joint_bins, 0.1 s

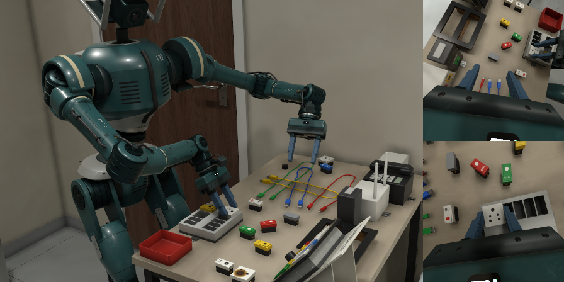R joints 61 3 -106 103 -154 86 100, 357 82 49, 52 9 -85, 18 -98 1, 43. L joints 33 62 -34 97 -83 71 -52, 475 286 171, 20 -57 -79, -94 -34 0, 60. Torso joints 419. Base. Camera 1263 -824 691, -69 65 -32, 70 71 -6

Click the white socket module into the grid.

128 128 128 128 128 128 128 78 128 128 128 128 128 128 128 139 128 128 128 128
